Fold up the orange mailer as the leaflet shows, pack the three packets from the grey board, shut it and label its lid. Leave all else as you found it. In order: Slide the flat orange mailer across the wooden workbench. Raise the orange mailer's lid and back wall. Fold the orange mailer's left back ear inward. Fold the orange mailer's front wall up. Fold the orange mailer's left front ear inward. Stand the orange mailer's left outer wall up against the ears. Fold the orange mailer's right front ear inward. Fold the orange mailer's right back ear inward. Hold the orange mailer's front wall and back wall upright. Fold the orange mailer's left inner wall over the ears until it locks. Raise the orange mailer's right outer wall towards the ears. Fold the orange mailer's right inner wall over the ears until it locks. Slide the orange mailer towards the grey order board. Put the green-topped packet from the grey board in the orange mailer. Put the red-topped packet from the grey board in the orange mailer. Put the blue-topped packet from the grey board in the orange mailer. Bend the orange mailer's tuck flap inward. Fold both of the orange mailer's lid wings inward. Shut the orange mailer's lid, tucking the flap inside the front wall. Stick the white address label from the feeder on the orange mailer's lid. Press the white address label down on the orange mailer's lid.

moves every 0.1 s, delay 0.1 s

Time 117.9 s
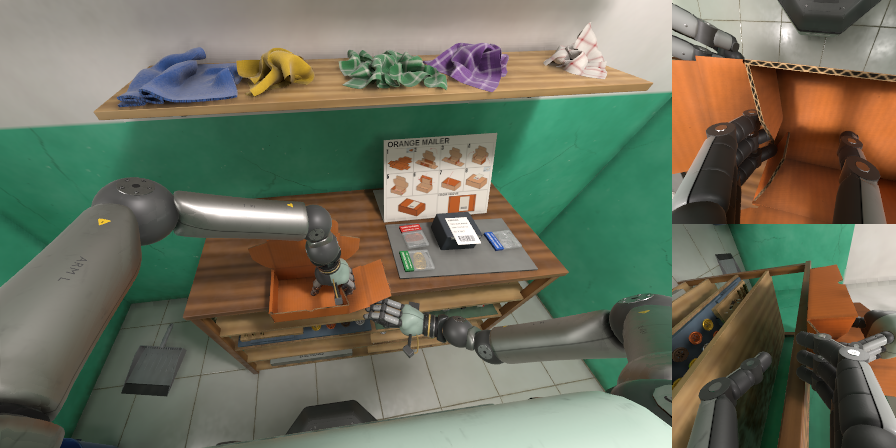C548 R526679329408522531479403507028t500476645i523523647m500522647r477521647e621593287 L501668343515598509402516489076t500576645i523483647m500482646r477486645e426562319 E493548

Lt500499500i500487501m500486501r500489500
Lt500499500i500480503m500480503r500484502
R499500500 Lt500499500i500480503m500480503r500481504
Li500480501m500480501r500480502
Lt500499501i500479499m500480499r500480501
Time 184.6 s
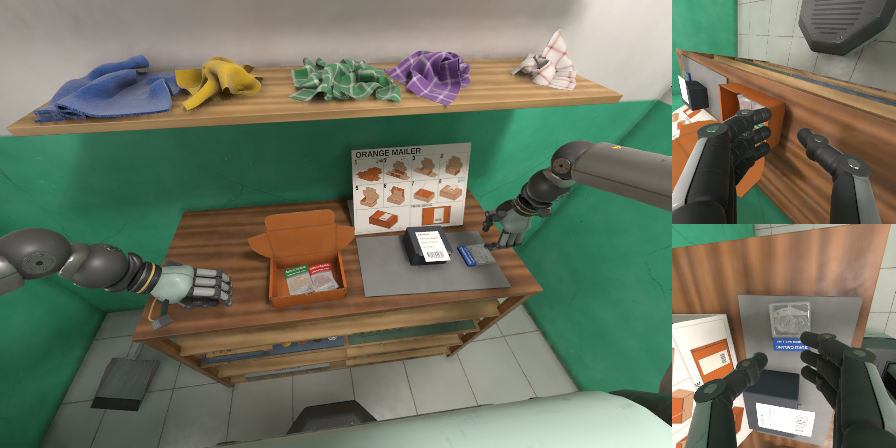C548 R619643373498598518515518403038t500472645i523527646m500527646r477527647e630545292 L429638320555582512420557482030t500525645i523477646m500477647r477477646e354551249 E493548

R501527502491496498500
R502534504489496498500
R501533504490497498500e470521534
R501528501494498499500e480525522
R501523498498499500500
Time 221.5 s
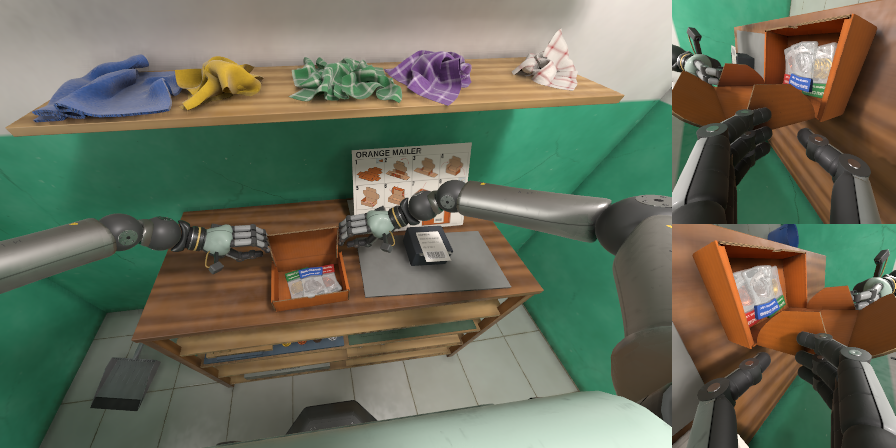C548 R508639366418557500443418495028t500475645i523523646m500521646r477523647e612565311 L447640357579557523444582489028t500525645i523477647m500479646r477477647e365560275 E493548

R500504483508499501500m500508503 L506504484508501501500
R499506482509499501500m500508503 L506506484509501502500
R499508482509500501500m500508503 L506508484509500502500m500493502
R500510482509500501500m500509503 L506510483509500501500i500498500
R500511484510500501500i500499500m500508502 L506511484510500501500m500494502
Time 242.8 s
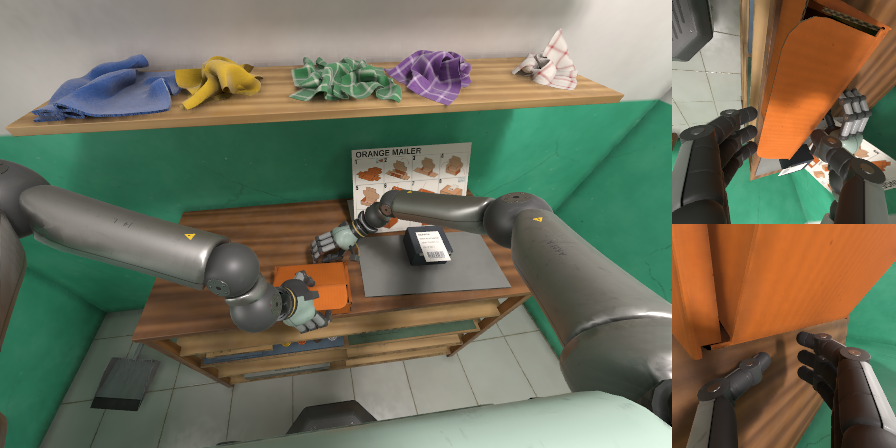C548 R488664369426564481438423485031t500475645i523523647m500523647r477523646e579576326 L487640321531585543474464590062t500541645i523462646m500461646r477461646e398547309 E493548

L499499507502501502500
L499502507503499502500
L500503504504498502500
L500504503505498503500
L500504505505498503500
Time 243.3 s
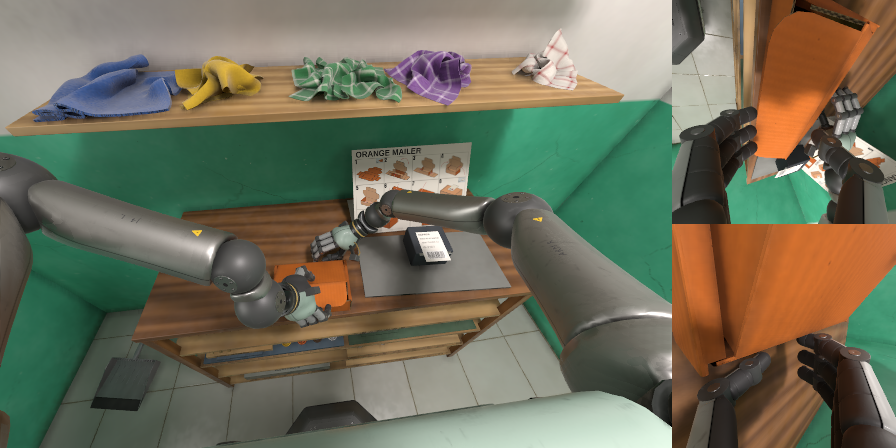C548 R488664370426564481438423485031t500475645i523523647m500523647r477523646e579576326 L487641324527584548475459587063t500541645i523462646m500460646r477461646e400546310 E493548

L499505507503497503500
L499505509502497502500
L499504509499498501500m500502500
L499503508497500501500
L499502507496501500500m500504500e493497498
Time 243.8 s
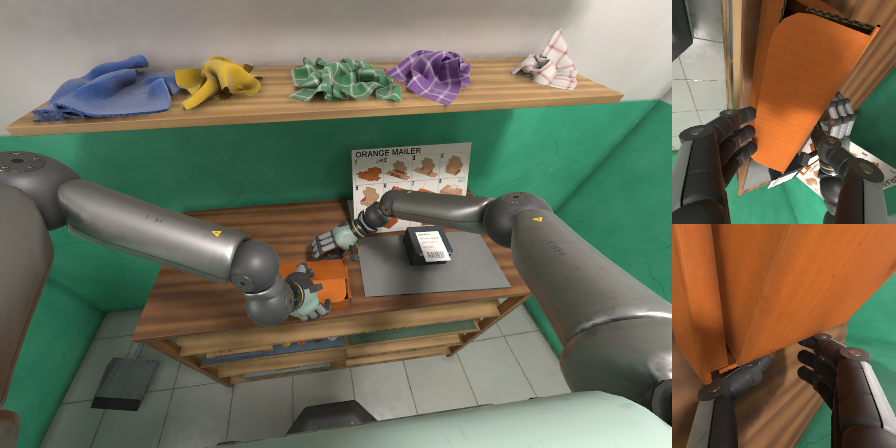C548 R488664370426564481438423485031t500475645i523523647m500523647r477523646e578576326 L486643329522584550473456586064t500541645i523461646m500459646r477461646e405548312 E493548

L499501508495500499500
L499501507495500499500
L500501507495500499500m500505500
L500500506495501499500t500499499
L500500506496501499500
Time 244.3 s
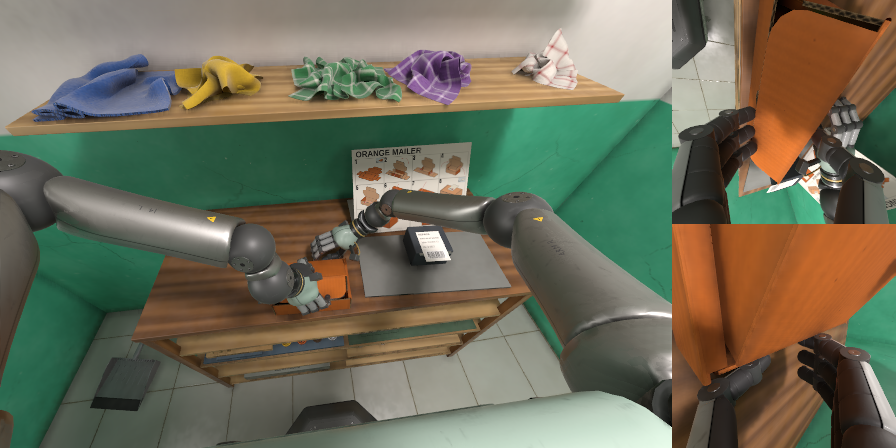C548 R488664370426564481438423485031t500475645i523523647m500523647r477523646e579576326 L486645332523588542473465590065t500541645i523460646m500459646r477461646e402546311 E493548

L500500505496500499500m500506500
L500501505495500499500m500507501
L500501505495501499500
L500501505496501499500
L500500505496501499500i500503500m500507499
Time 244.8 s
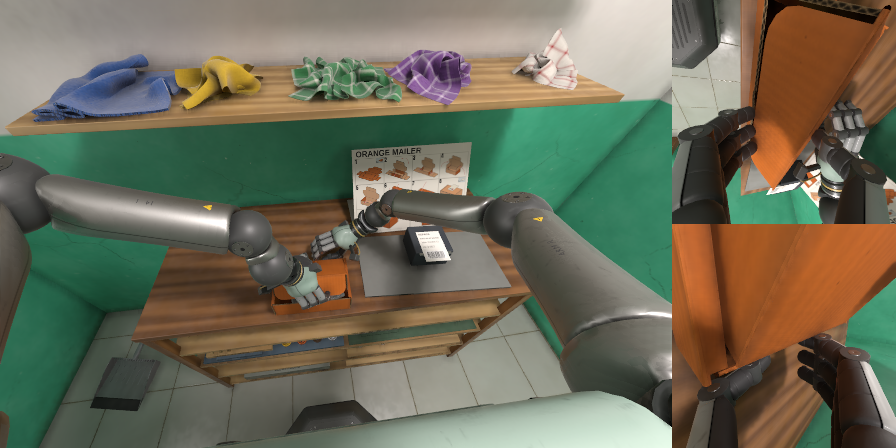C548 R488664370426564481438423485031t500475645i523523647m500523647r477523646e579576326 L486646335525591533474473593064t500541644i523460646m500460647r477461646e400546310 E493548

Ri500501500 L500500505496500499500m500507499
L500500503497500500500
L499500501499500500500
Lt500498500
Lt500498501i500503500
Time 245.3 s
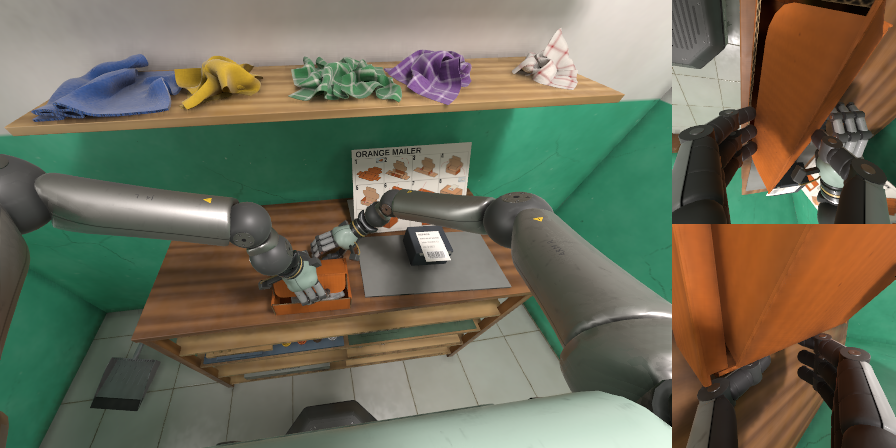C548 R488664370426564481438423485031t500475645i523523646m500523647r477523646e578576326 L486646337526592529474478594062t500541644i523460647m500461647r477461646e399546309 E493548

L500500500m500506499
L500501501498501501500
L501501502495501502500
L501501503494501502500m500505499
L501501503495501502500i500503500
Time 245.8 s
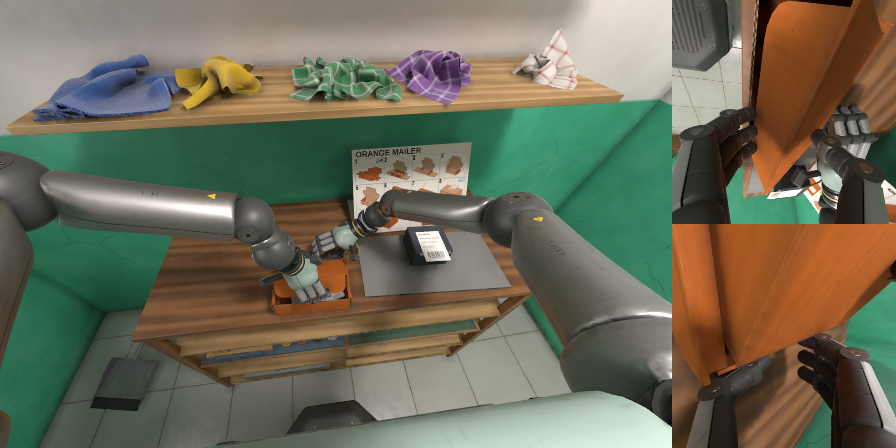C548 R488664370426564481438423485031t500475645i523523646m500523647r477523646e579576326 L486646337524594524476482595061t500540645i523461647m500462647r477461646e401546310 E493548

L501501503495502501500
L501501503495502501500m500504499
L501501503496503500500t500499500
L501500504497504500500
L501500503498505499500m500504500
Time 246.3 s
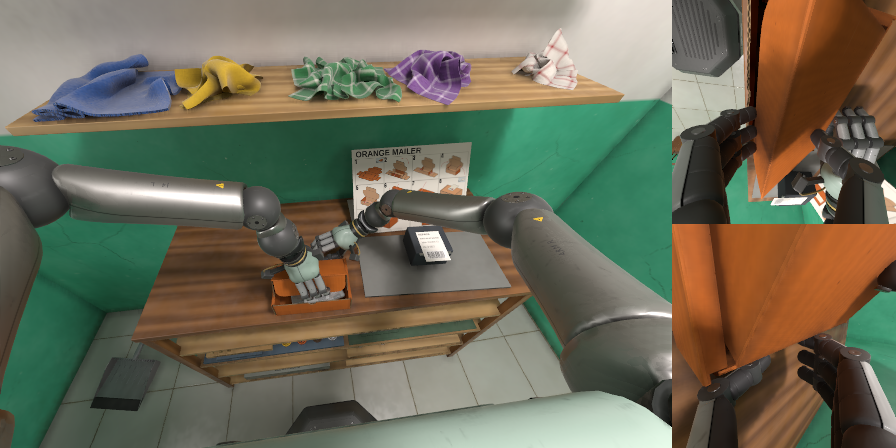C548 R488664370426564481438423485031t500475645i523523646m500523647r477523646e578576326 L486647339523596515480489597061t500540645i523461647m500462646r477460646e403545311 E493548

L502501502498505499500r500501500
Ri500501501 L502502501499505499500
L502502500500506500500
L502503500500506500500m500503500
L503503499500506500500t500499500
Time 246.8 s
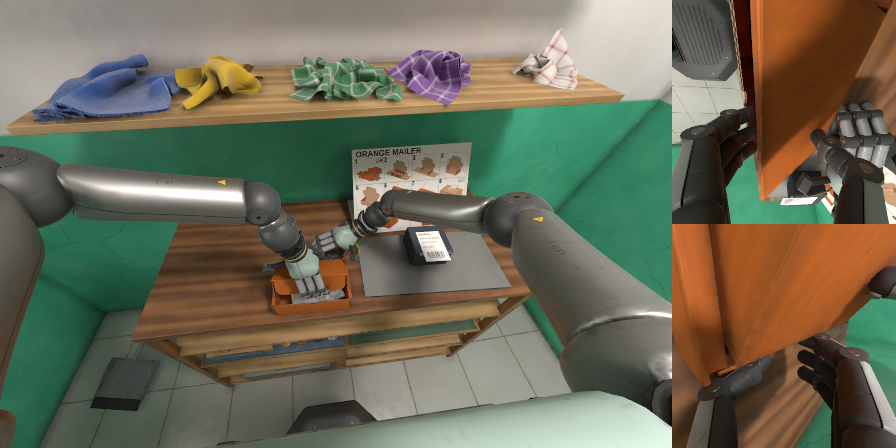C548 R488664370426564481438423485031t500475645i523523647m500523647r477523646e579576326 L487648340525596511490491599060t500540645i523461647m500462646r477461646e404546311 E493548

Ri500502500 L503503499499506500500t500499500
L503504499499506500500t500499500
L503504499499506500500t500499500m500502500
L503504498499505500500
L502504498497503499500m500502500
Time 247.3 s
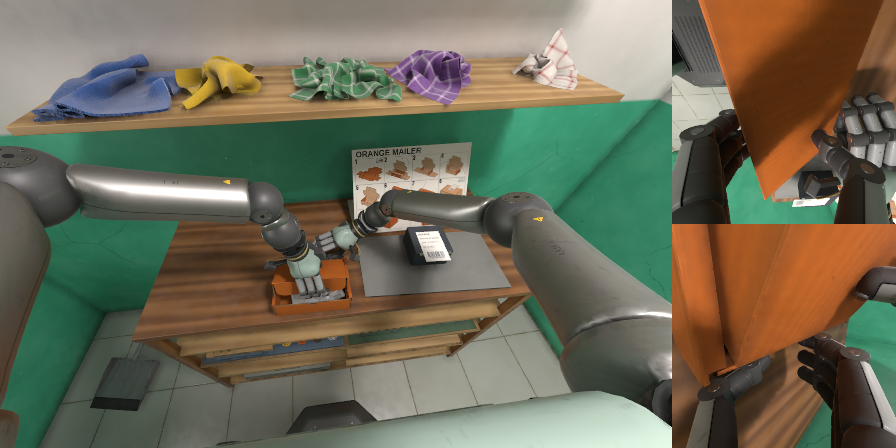C548 R488664370426564481438423485031t500475645i523523647m500523647r477523646e579576326 L488649340526596508500492600062t500541645i523460647m500462647r477461646e405546312 E493548

L502503497495502499500
L502503497495502499500i500505499m500502500e505500502
Re497499501 L502503497494502499500
L502502498494502499500t500498500m500502500
L501503498494502499500i500506499
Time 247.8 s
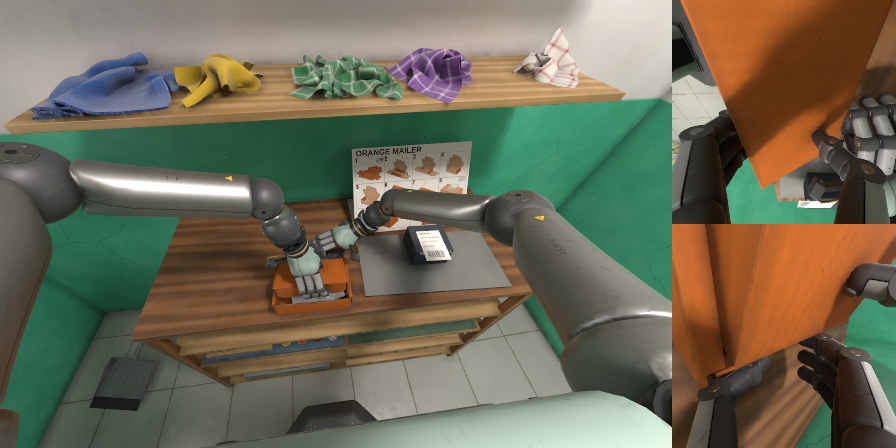C548 R488664370426564481438423485031t500475645i523523647m500523647r477523646e579576326 L489650340527596500502499600063t500542645i523460647m500461647r477461646e406546313 E493548

L500505497494501500500
L501505497494501500500t500496501
Ri500499500
Li500507499
Lt500495501m500503499
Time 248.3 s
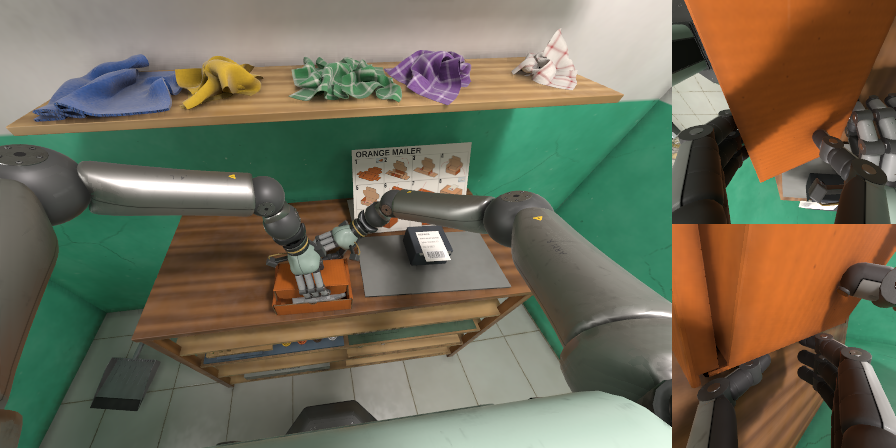C548 R488664370426564481438423485031t500475645i523524647m500523647r477523646e579576326 L489650340528596496503504600064t500543645i523460647m500461647r477461646e408546313 E493548

Lt500496500i500503499m500502499r500501500
L501505497496501500500t500494500m500503499r500502500
Ri500499500 L501505496494501501500t500497500i500501500m500501500r500500501
L501505495493500502500t500502500i500498500m500497500r500496500
L501505494492500501500t500505500i500496500m500495500r500494500
Ri500498500 L501505494491501500500i500497500m500496500r500494500
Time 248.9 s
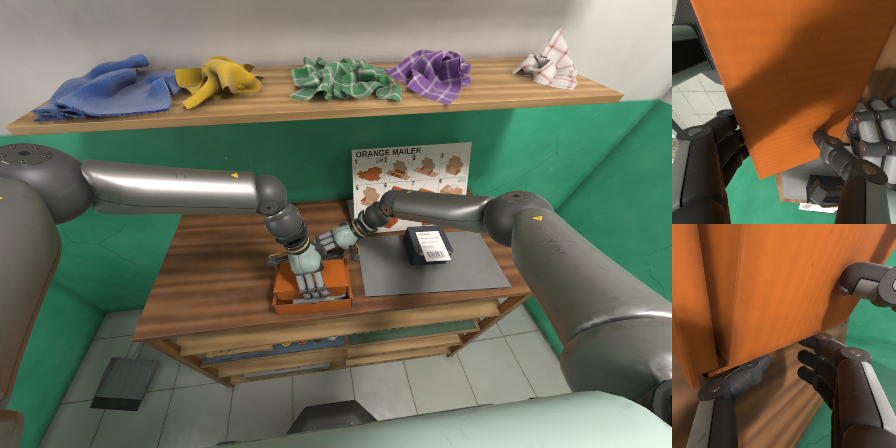C548 R488664370426564481438423485031t500475645i523524647m500523647r477523646e579576326 L489650339527596493502506600068t500543644i523457647m500458647r477459647e409546314 E493548

L501504497491501500500t500503501m500497500r500496500
L501503498491501500500t500503501m500499500r500498500
L501502499492501499500
L501501499492501499500t500503501
L501501499492501500500t500503501i500501500
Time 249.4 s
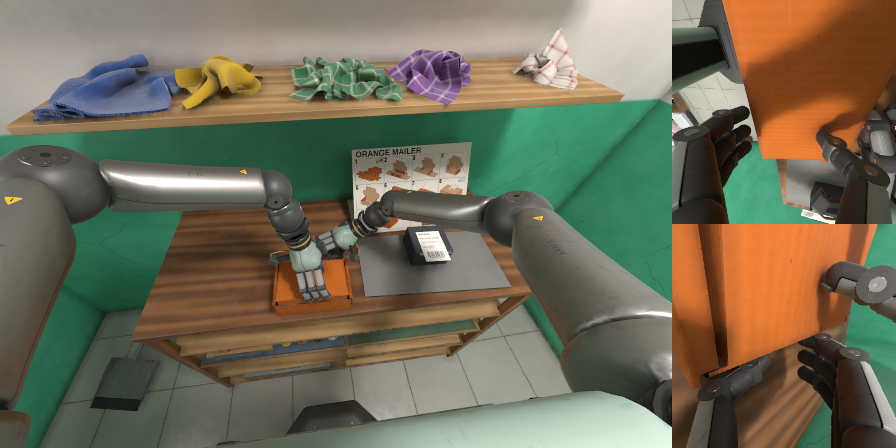C548 R488664370426564481438423485031t500475645i523523647m500523647r477523646e579576326 L489651338527594481503519598075t500547645i523453647m500454647r477454647e412547315 E493548

L501501499493501500500
L501501499493501500500
Ri500499499 L501501499493501500500
L501502499493501499500
L500502499493501499500
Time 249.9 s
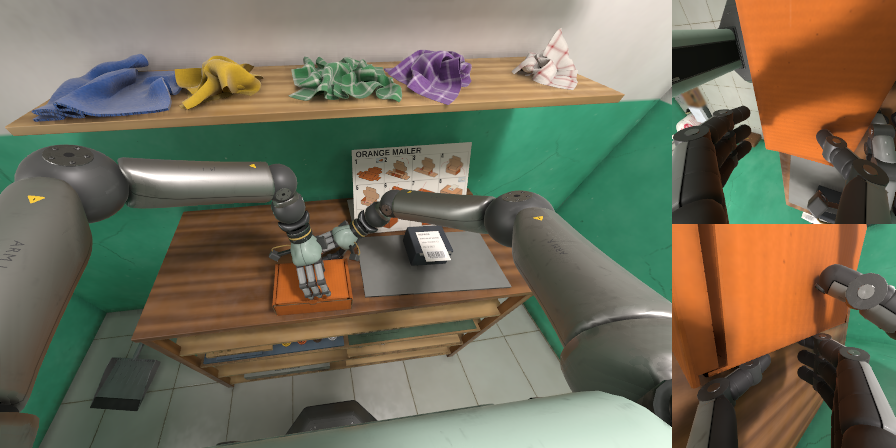C548 R488664370426564481438423485031t500475645i523523647m500523647r477523646e579576326 L489650339527592470503530595076t500548645i523454647m500454647r477454647e417548317 E493548

L500501500493501500500
L500501501494501500500t500503500
L499500506497499500500
L497499510501498501500
L497500508504498501500
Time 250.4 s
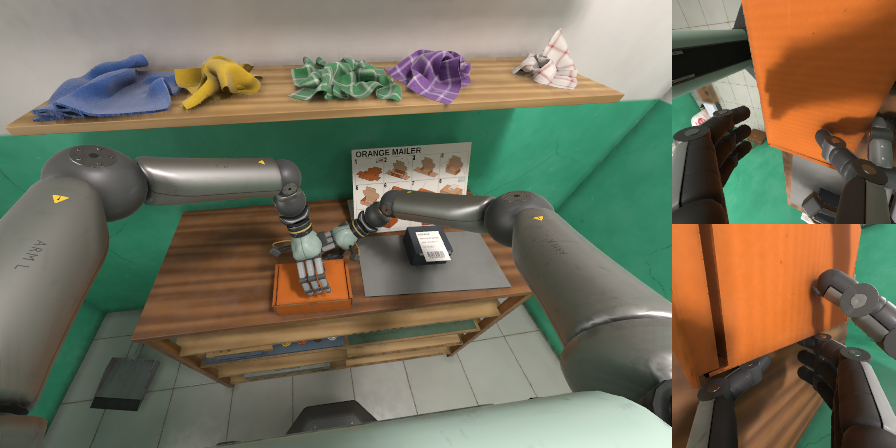C548 R488664369426564481438423485031t500475645i523522646m500523647r477523646e578576326 L489650341527588462503539592075t500547645i523454647m500454647r477454647e422549318 E493548

Ri500500501 L498501503506498501500
L498501500507498501500t500500499
L499501500507498500500
Ri500501500 L499502500507498500500t500499500
L499502500507498501500t500499500
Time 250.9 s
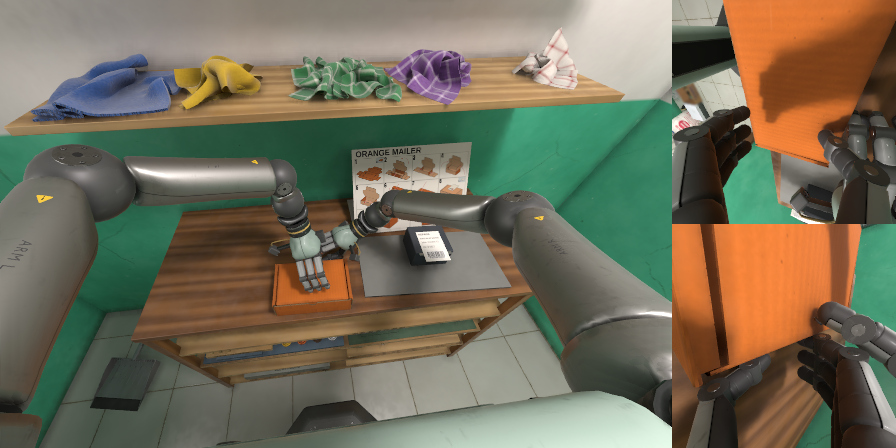C548 R488664369426564481438423485031t500475645i523522647m500523647r477523646e579576326 L488651344527592473499528596077t500549645i523454647m500454647r477454647e418548316 E493548

L499501500507498501500
L499501499506499500500t500499500
L499502498505499500500
L499502498505498500500
L500501498505499500500
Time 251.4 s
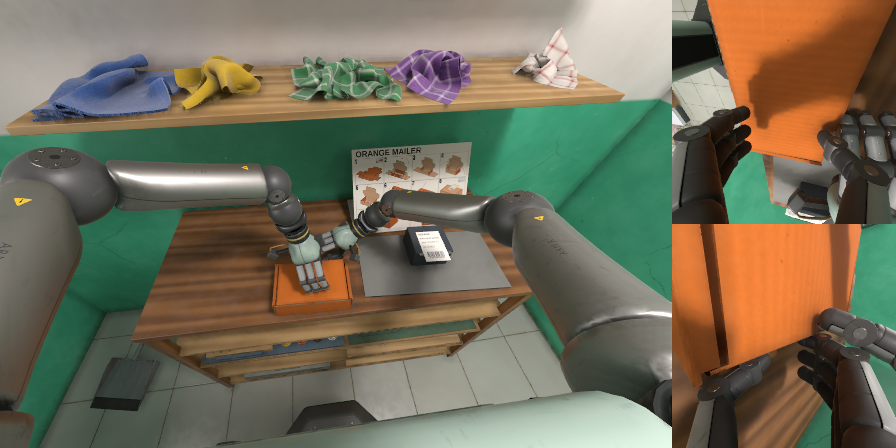C548 R488664369426564481438423485031t500475645i523523647m500523647r477523646e579576326 L487652344527595485496517599077t500548645i523454647m500454647r477454647e413548315 E493548

L500501498505499500500
L499501498505498501500
L499502498505499501500
hold
hold
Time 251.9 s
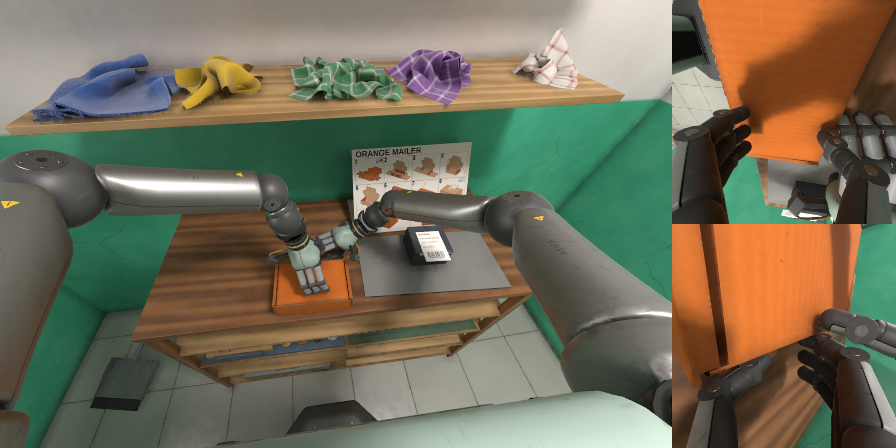C548 R488664369426564481438423485031t500475645i523523647m500523647r477523646e579576326 L487653344526596495494507600076t500548645i523454647m500454647r477454647e410549314 E493548

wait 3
L499500499
hold
hold
L499501499
L499503499
L500504499
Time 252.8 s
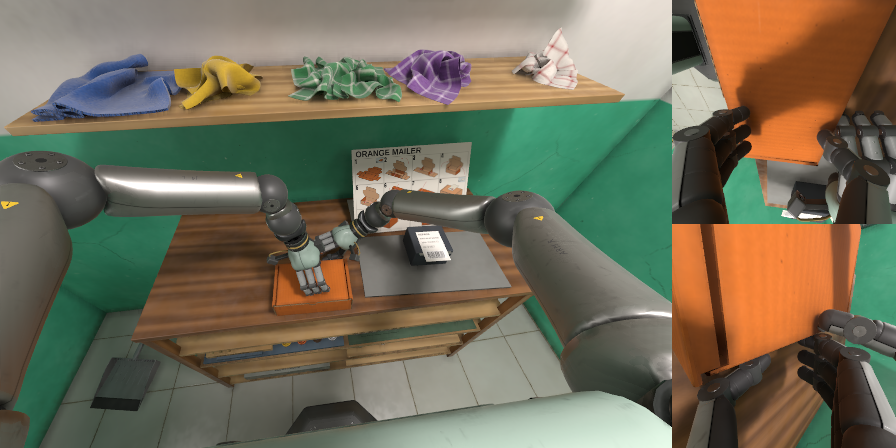C548 R488664369426564481438423485031t500475645i523523647m500523647r477523646e579576326 L487654344526596495494507600076t500548645i523453647m500454647r477454647e410549314 E493548

L500503499i500501500
hold
L500504499i500502500
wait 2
R505485501 L498491498t500499500i500503500m500501500r500501500
R510471503 L495480498500499499500t500496500i500506500m500505500r500505500
